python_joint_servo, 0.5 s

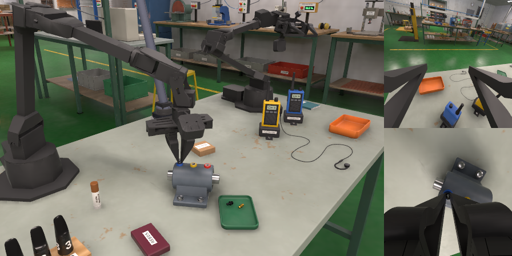R joints 41 12 100 0 68 63, 360 -210 892, 0 0 -100, 38 92 0, 6. L joints -83 -63 142 77 99 104, 258 477 1121, 94 -23 -25, -22 -97 8, 66. Camera 878 -609 1250, -70 59 -39, 65 76 0
right.servo_j([0.715, 0.208, 1.751, 0.001, 1.187, 1.104])
right.gripper.move(0.006)
left.servo_j([-1.444, -1.100, 2.485, 1.339, 1.725, 1.810])
left.gripper.move(0.066)

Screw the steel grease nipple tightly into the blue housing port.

right.servo_j([0.713, 0.200, 1.763, 0.003, 1.181, 1.833])
right.gripper.move(0.000)
